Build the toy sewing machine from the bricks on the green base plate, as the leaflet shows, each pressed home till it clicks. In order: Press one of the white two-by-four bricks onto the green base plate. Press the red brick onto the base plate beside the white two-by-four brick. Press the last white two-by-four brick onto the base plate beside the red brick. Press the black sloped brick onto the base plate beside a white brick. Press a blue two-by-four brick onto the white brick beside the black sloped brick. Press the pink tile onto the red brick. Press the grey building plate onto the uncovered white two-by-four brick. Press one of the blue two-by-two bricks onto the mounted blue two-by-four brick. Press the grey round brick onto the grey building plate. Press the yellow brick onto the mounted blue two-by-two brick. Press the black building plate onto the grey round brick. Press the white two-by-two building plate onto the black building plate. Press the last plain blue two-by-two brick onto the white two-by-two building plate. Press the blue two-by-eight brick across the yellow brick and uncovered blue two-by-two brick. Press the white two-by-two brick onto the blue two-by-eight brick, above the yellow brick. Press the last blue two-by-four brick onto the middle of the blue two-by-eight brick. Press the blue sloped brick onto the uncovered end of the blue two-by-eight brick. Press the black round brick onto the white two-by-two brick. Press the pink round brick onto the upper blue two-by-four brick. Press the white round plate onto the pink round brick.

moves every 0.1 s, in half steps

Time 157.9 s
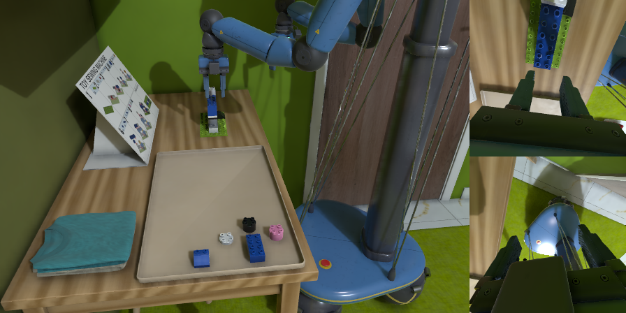C532 R544609598500600499579500562094e614573566 L481611524500600500600500508042e549567484

L518510392
L518514392
L518516392
L518518392
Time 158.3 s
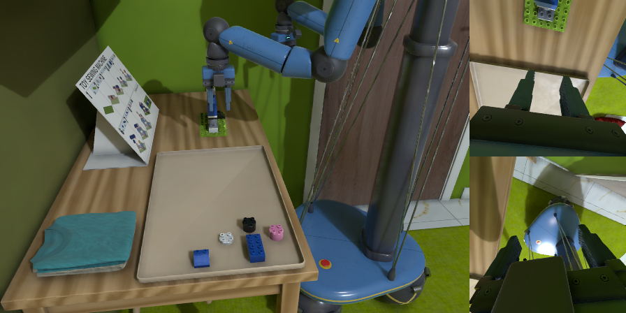C532 R544609598500600499579500562094e614573566 L485613500500600500600500508042e559572473

L520518393
L520518393
L518518394
L518518394
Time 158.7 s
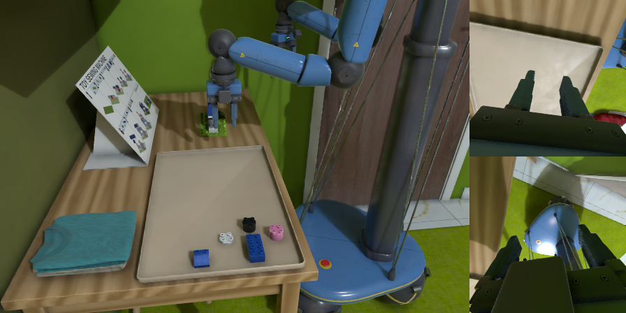C532 R544609598500600499579500562094e614573566 L489617477500600500600500509042e567573468

L518518392
L518520392
L518520392
L518518394500498500500
